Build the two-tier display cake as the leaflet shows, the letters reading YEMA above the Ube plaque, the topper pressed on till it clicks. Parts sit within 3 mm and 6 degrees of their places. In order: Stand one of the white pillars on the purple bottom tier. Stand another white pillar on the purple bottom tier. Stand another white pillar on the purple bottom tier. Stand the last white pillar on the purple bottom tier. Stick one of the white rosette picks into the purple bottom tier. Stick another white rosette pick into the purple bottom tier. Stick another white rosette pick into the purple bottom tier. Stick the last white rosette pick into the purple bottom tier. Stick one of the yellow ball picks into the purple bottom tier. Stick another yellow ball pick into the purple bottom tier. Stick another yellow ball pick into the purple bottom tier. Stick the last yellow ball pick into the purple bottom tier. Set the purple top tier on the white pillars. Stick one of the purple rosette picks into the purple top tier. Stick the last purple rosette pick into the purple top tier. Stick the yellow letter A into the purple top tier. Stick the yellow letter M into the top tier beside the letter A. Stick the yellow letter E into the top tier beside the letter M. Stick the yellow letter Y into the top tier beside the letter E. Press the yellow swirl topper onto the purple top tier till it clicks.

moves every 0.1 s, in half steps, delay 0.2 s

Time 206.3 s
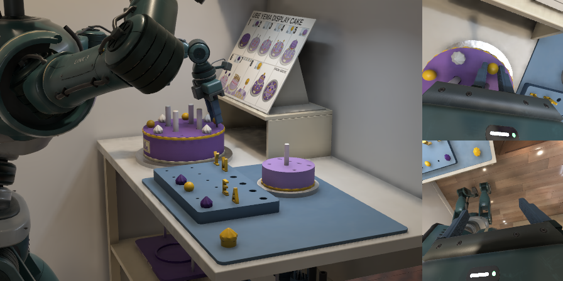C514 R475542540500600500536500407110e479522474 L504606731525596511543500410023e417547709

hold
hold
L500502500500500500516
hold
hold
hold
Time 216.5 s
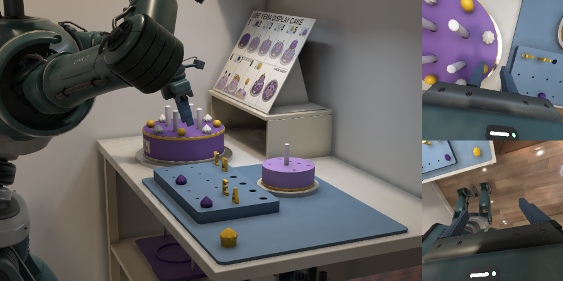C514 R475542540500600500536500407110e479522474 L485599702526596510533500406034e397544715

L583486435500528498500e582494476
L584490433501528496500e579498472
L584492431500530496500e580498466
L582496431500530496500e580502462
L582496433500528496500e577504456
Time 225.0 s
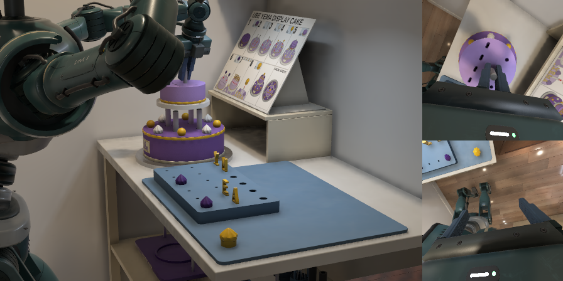C514 R475542540500600500536500407110e479522474 L479574734479594527579500561011e417531709

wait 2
L500506500500498500500
L502512502
L502514502
L500510500
L498508500
L500508500
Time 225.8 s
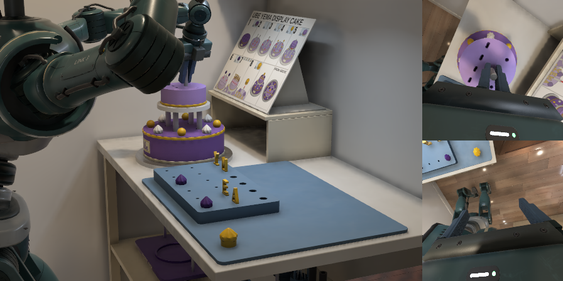C514 R475542540500600500536500407110e479522474 L480576734479594527578500562011e418532709

L500506500
L500504500
hold
hold
L500500500500500500522
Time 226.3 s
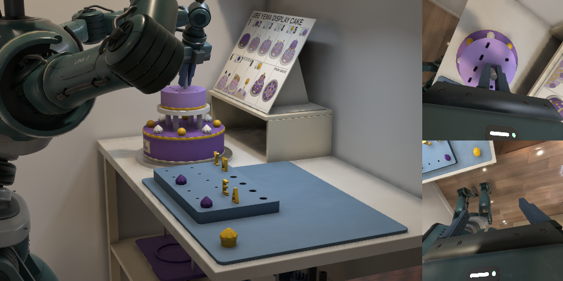C514 R475542540500600500536500407110e479522474 L480578734479594527578500562011e417533709

hold
hold
hold
hold
hold
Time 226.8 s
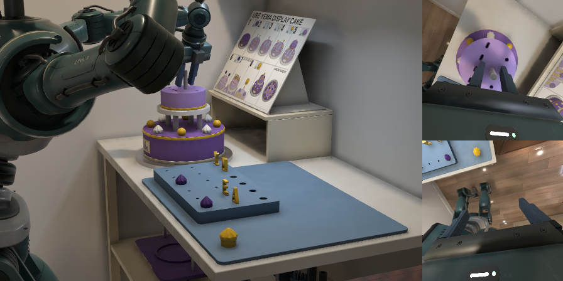C514 R475542540500600500536500407110e479522474 L480578734479594526578500562033e417533709

L500490498
L500474498
L500456500
L500444498
L500444486500508500500
L501454472498518500500e492468497
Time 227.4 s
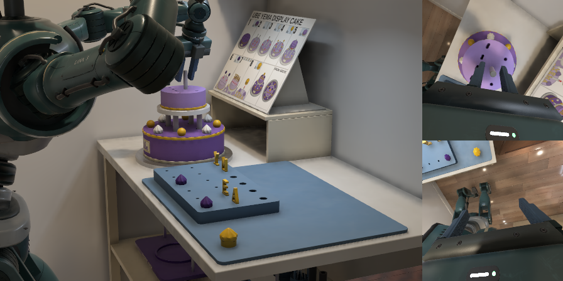C514 R475542540500600500536500407110e479522474 L479573734479594527578500562033e418532709

L501474456498528500500e480468500
L501494441498534500507
L501512429498534498500
L504524421498536498500
L502534419498536500500
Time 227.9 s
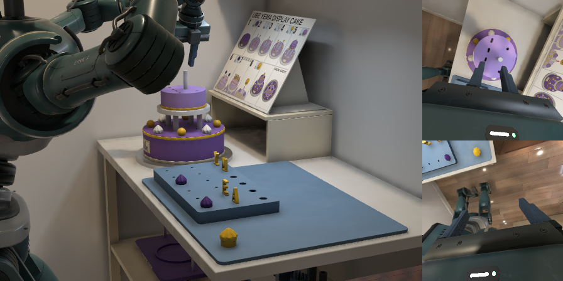C514 R475542540500600500536500407110e479522474 L480564724485594529589500546039e415525708

L502540415496536500500
L503546413496534500500e502510502
L503548411496534499500e508508499
L501552409496536500500e512512499
L501556409496536500500e522518495
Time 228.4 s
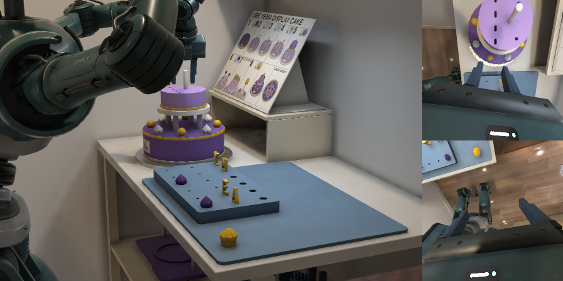C514 R475541540500600500536500407110e479522474 L480573702496595531599500513040e413529710

L503558409498536500500e529518492
L503558409498536500500e533516490
L501560411496536500500e538520485
L501562411496536500500e542522483
L502560415496534500500e546522478
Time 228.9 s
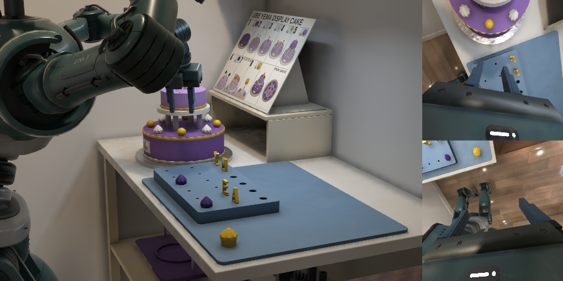C514 R475542540500600500536500407110e479522474 L480588677506596529598500479040e419533708

L502562415496536500500e545524476
L502562419498536500500
L501558425498536500500
L501552439498534500500
L501544456498530500500
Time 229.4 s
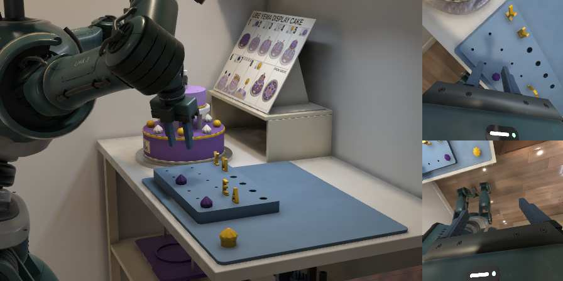C514 R475542540500600500536500407110e479523474 L480605653514596523585500448040e432539702

L501528474498522500500
L500516486500512500500
L500508496500506500500
hold
hold
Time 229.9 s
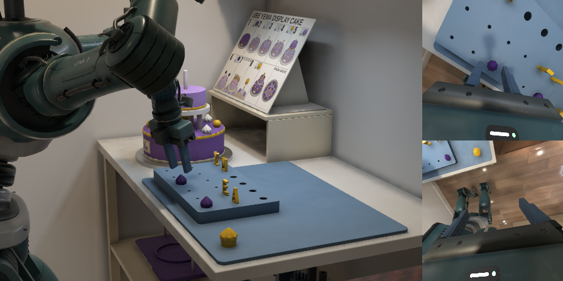C514 R475542540500600500536500407110e479522474 L481615642519597518571500429040e438545697

hold
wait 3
L500506500500498500500
L500512498
L500522498
L500530498
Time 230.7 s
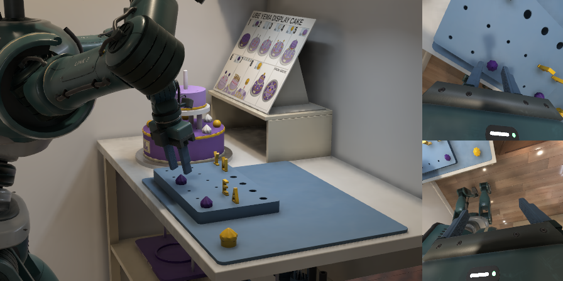C514 R475542540500600500536500407110e479522474 L481616642519597518570499429040e438545698

L500526500
L500516500500500500460
L500510500
hold
hold
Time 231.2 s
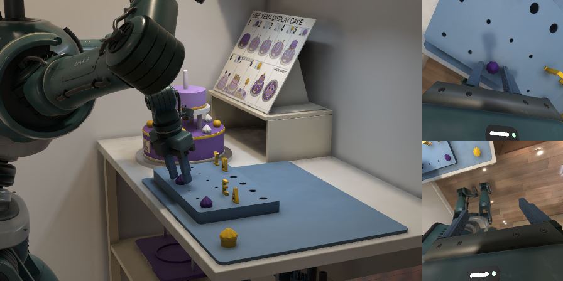C514 R475542540500600500536500407110e479522474 L481622642519597518570499429035e438549697

L500502500
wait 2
L500494500
L500484500
L500468500e500478500
L500456502e498470502
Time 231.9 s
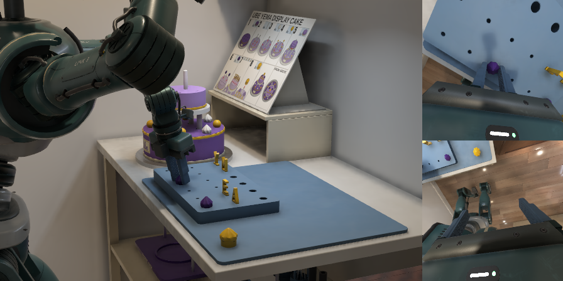C514 R475542540500600500536500407110e479522474 L481622642519597518570499429026e438549697

L500442516500496500500e486466514
Re500502500 L500430534500492500500e472462522
L501422554500488500500e459456527
L500422566500484502500
L501420576500482502500
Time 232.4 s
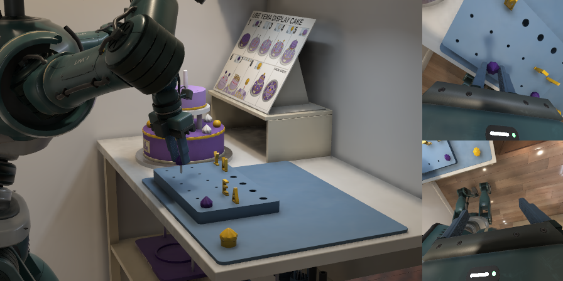C514 R475542540500600500536500407110e479522474 L481608646519597518572499431026e435541700

L500424581500482500500
L500428585500482500500
L501432587500482502500
L501432591500480502500
L501436591502480500500
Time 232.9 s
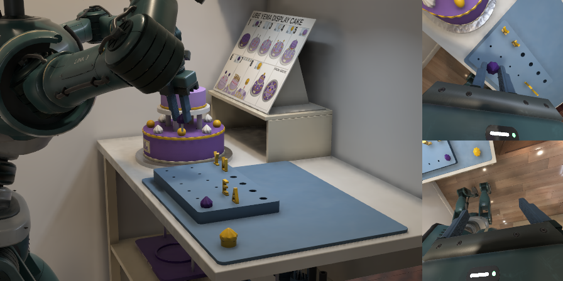C514 R475542540500600500536500407110e479522473 L481587666515597520582499443026e420532708

L499438593502478500500e463482509
L499440593500478500500e472478503
L501446593500480500500
L500448595502478500500
L500452599502478500500
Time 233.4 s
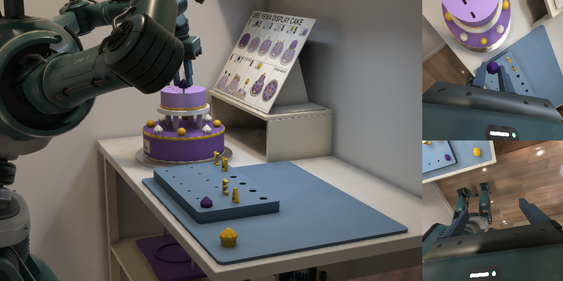C514 R475542540500600500536500407110e479522474 L481569692510597523592499460026e409527711

L501456603502478500500
L501466605502476500500
L501476607502476500500
L501498607502476500500e513492494
L502520600502478500500
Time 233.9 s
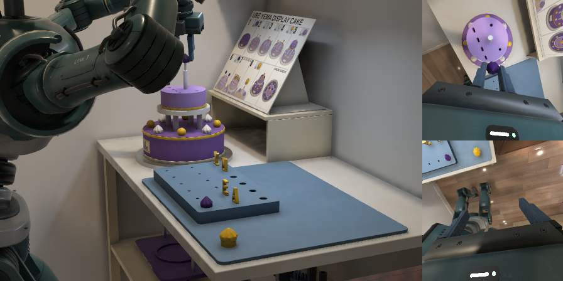C514 R475542540500600500536500407110e479522474 L481557719505597524598499481026e407525711

L501548574502484500500
L502570548502490500500
L501562526502494500500
L501538510
L502518502
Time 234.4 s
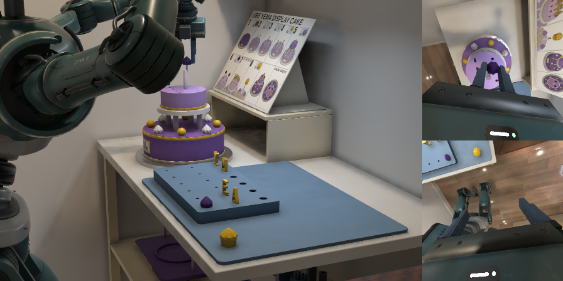C514 R475542540500600500536500407110e479522474 L482565742501597525600500498026e411528710

L500506500
hold
hold
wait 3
L502508500
L502516500
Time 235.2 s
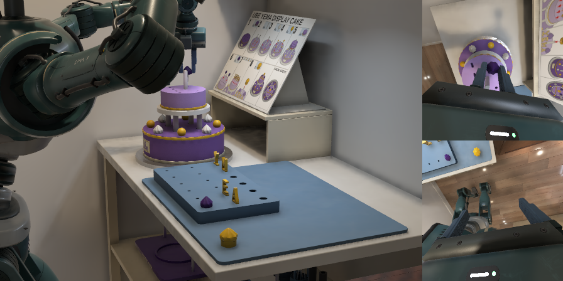C514 R475542540500600500536500407110e479522474 L482570743501597525600500499026e410530711

L502520500
L500522500
L500526500
L500528500
L500524500
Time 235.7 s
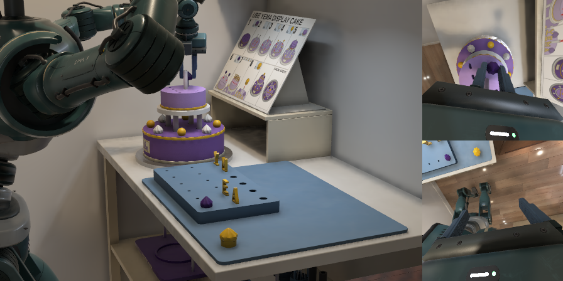C514 R475542540500600500536500407110e479522474 L482575743501597525600500499026e410531711

L500516500
L500508500
hold
hold
L500500500500500500515
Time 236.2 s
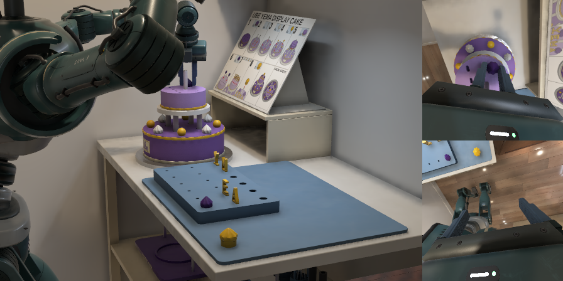C514 R475542540500600500536500407110e479522474 L482580743501597525600500499026e410534712

hold
hold
L500500500
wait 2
L500484500
L500466498e504482498
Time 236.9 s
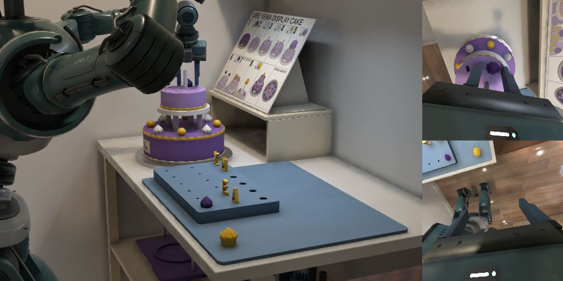C514 R475542540500600500536500407110e479522474 L482580743501597526600500499041e410534712

L502446488e505474495
L503432473500504500500e505472495
L505434447500508500500e501476496
L509448424500512500500e500478496
L511470408500516500500
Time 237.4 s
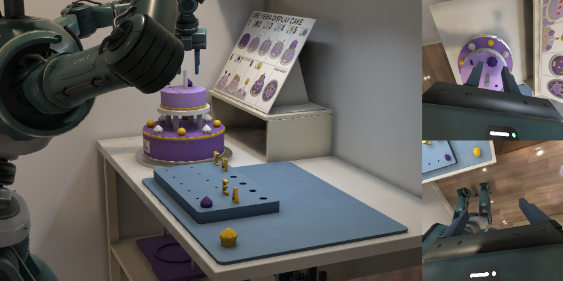C514 R475542540500600500536500407110e479522474 L482569740501597525600499498041e410529711

L511490398500516500500
L511506398500516500500
L513516396498516502500
L513524396498516500500e519498494
L513528396500516500500e523496491
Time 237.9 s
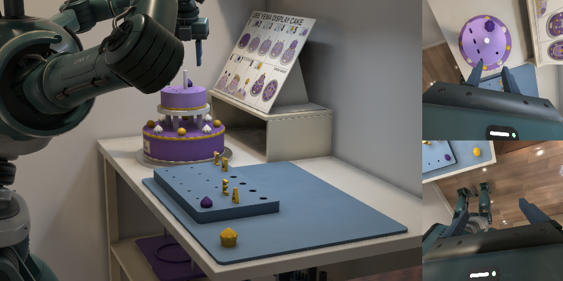C514 R475542540500600500536500407110e479522474 L485562715505596526599499484041e410526710

L511530396500518500500e527500491
L512534400498516500500e535502488
L512536402498516500500
L510538404498516500500
L512540402500516500500
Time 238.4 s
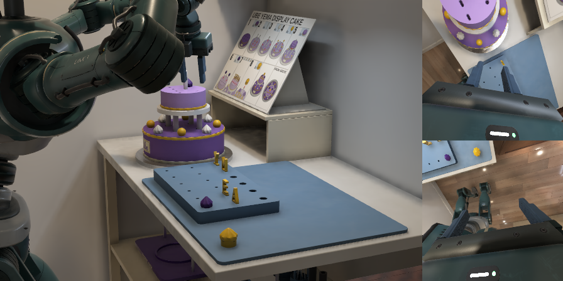C514 R475541540500600500536500407110e479522474 L488569687509597525595500469041e418526707

L512542404500514500500
L512542404498516500500e554506467
L510544402498516500500e556506463
L510544404500514500500e557510459
L510548406500516500500
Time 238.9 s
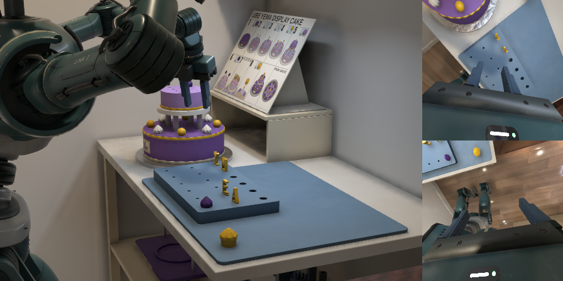C514 R475542540500600500536500407110e479522474 L491581660512597523589500455041e432528700

L510548406500516498500
L511548408498514498500
L510550406498514500500
L510552406500516500500
L509554408500516500500e546524432
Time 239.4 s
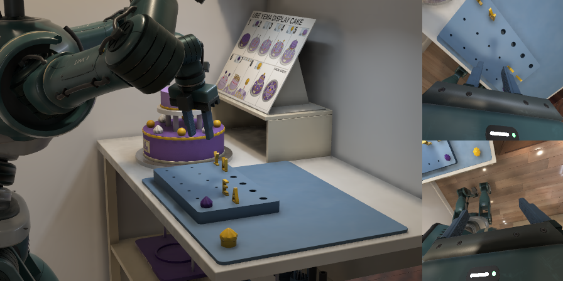C514 R475542540500600500536500407110e479522474 L494594634515597521582500443041e448533686

L509554412500514500500
L508552418500512498500
L507548429498512498500
L506536453498508500500
L502524471500506500500
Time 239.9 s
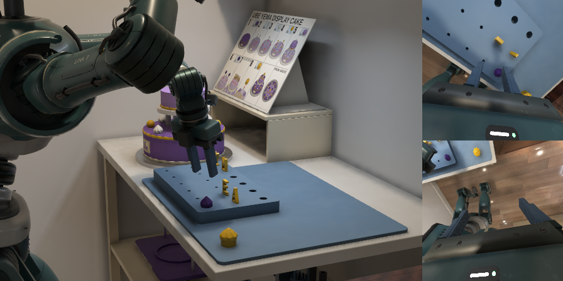C514 R475542540500600500536500407110e479522474 L496609609518597519574500432041e461541667

L502512488
hold
hold
hold
hold
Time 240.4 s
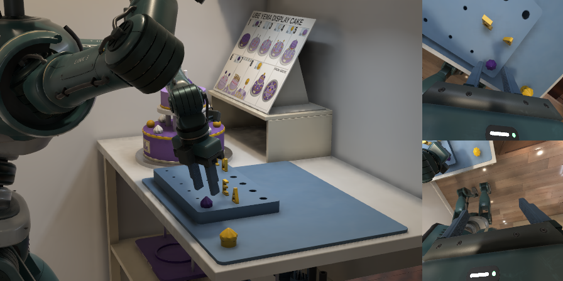C514 R475542540500600500536500407110e479522474 L497614602519597518570500429041e463545660

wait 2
L498506500
L496514500
L496526500
L498532500
L500528500
L500518500500500500460e500502500
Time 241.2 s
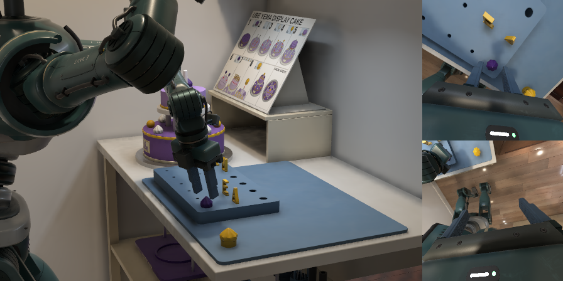C514 R475542540500600500536500407110e479522474 L497617602518597518570500429041e463547660

L500510500
hold
hold
L500502500
hold
